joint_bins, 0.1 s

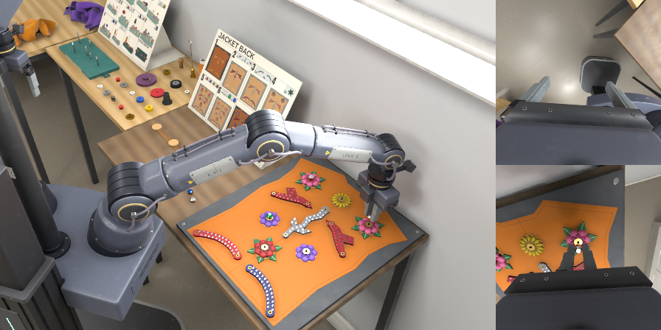R joints 60 49 -5 41 -5 72 -18, 326 -749 69, 0 0 -100, -70 -72 0, 16. L joints -22 -4 -24 110 -22 74 5, 340 299 259, 0 0 -100, 0 -100 0, 110. Torso joints 502. Base. Camera -644 -695 1086, 71 21 -68, 29 -96 0

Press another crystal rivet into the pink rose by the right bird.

128 128 128 128 128 128 128 0 128 128 128 128 128 128 128 255 128 128 128 128
